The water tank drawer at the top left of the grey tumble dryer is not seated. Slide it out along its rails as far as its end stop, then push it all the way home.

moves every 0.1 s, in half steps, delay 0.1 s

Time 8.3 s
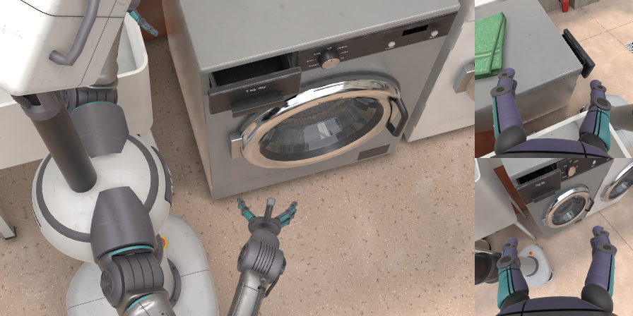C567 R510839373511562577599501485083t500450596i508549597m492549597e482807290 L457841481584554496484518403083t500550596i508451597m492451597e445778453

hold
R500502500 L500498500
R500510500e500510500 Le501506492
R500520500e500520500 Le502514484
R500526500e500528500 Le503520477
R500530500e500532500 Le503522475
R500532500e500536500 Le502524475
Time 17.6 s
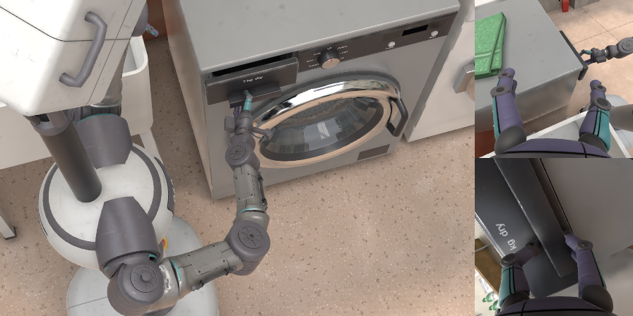C567 R500893459503521598467593481008t500485593i508503594m492507594e496868365 L457842481584554496484518403083t500550596i508451597m492451597e446787444

R493500527
R495500517
R495500517 L499500502
hold
Rt500530478i500477482m500474484
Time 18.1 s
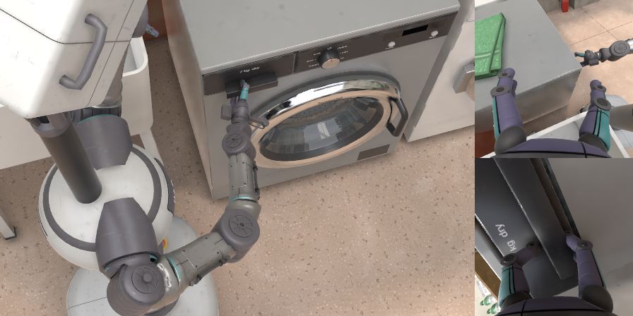C567 R499892464503520598468593482007t500486592i508502594m492506593e494869368 L457841481584554496484518403083t500550596i508451597m492451597e446787444

hold
R496502511t500525486i500482488m500480490
R497504507t500510497i500493498m500492498
R499504502t500501500i500500501m500500501
R500506500t500501500i500501501
R501506498t500501500m500501500
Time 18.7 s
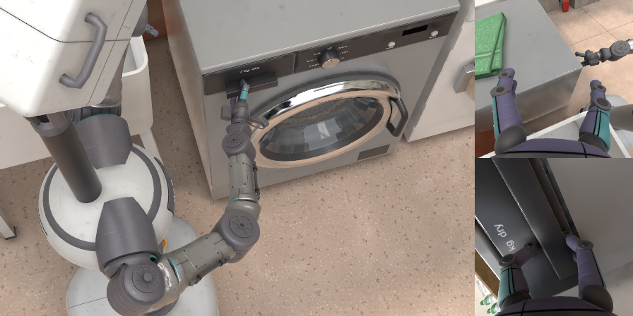C567 R499893463503521598467593481011t500483593i508503595m492506594e494869368 L457841481584554496484518403083t500550596i508451597m492451597e446787444

R499508497t500502500i500501500
R501508498t500501500i500503500m500503500
R501508498t500497501i500510501m500510502
Rt500491502i500518502m500516503 L499500502
R500504494t500486502i500522502m500518502
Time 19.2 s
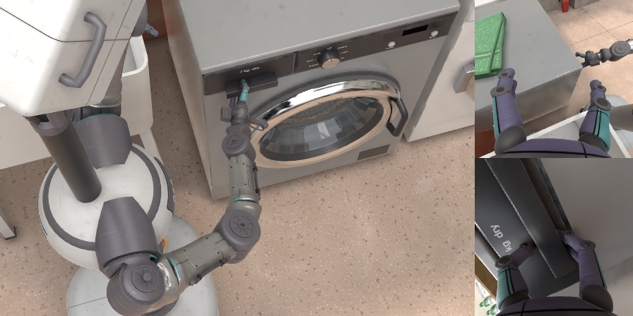C567 R498894463502522597467592480023t500476594i508508595m492512595e494869368 L457842481584554496484518403083t500550596i508451597m492451597e446787444

R500500483t500482501i500521501m500517501
R502494468t500484500i500518500m500516500
R503490456t500489500i500515500m500515500
R505488439t500491500i500514500m500514500
R509486428t500494500i500513500m500513500e541474437
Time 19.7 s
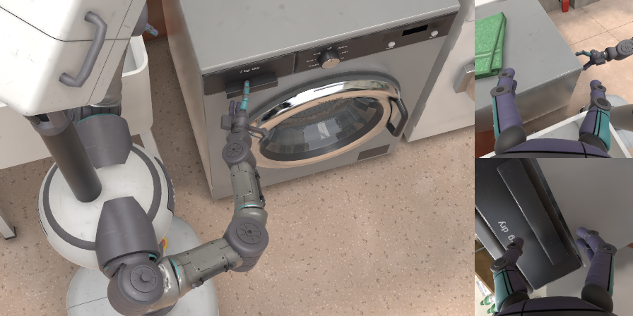C567 R499893455502523597467592480069t500455596i508536597m492536597e501865358 L457842482584554496484518403083t500550596i508451597m492451597e446787445

R511488429i500512500m500511500e533476440
R510490437e522486440
R509494450e513494451
R508496464
R506498481
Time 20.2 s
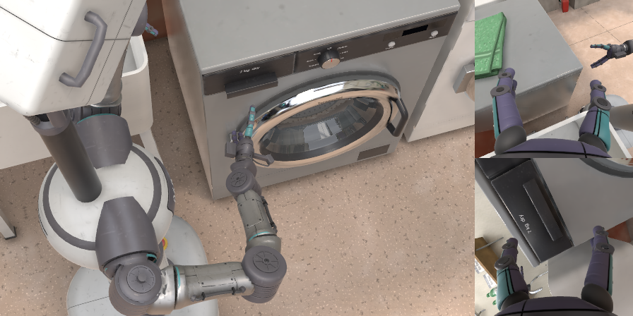C567 R501891438502523597466592480083t500450596i508550597m492549597e507861344 L457842482584554496484518403083t500550596i508451597m492451597e446787445

hold
R500500500
hold
hold
hold
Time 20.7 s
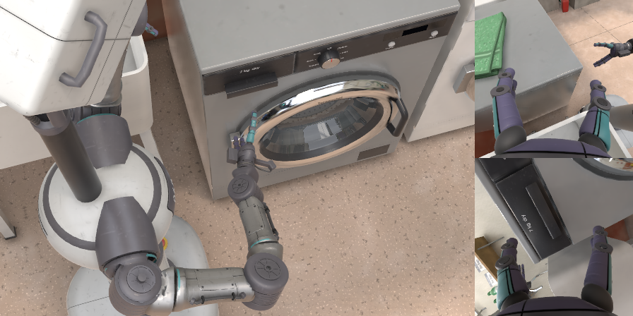C567 R501891437502523597466592479083t500450596i508550597m492549597e507862343 L457842482584554496484518403083t500550596i508451597m492451597e446787445

hold
hold
hold
hold
hold
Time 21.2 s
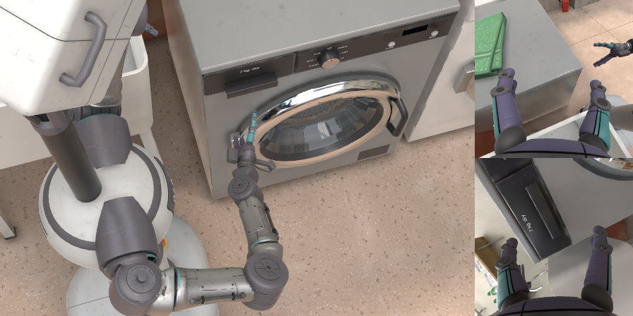C567 R501891437502523597466592479083t500450596i508550597m492549597e507862343 L457842482584554496484518403083t500550596i508451597m492451597e446787445

done
